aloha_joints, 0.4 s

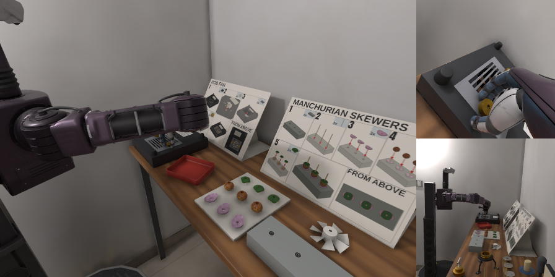R joints 95 45 -108 101 115 -44 -42, 475 -71 68, 1 0 -100, 10 99 0, 31, tips 13 19 105, 20 60 105, 5 64 106, -8 34 55, -18 33 49. Torso joints 642. Base. Camera -72 -706 491, 71 55 -44, 59 -81 -5
[1.659, 0.779, -1.892, 1.759, 2.006, -0.762, -0.727, 0.38, 0.013, 0.019, 0.105, 0.020, 0.060, 0.105, 0.005, 0.064, 0.106, -0.008, 0.034, 0.055, -0.018, 0.033, 0.049, 0.642, 0.000, 0.000, 0.000]

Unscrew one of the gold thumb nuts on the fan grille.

[1.670, 0.726, -1.911, 1.752, 1.997, -0.734, -0.681, 0.33, 0.013, 0.019, 0.105, 0.020, 0.059, 0.106, 0.006, 0.057, 0.105, -0.008, 0.034, 0.056, -0.017, 0.033, 0.049, 0.643, 0.000, 0.000, 0.000]
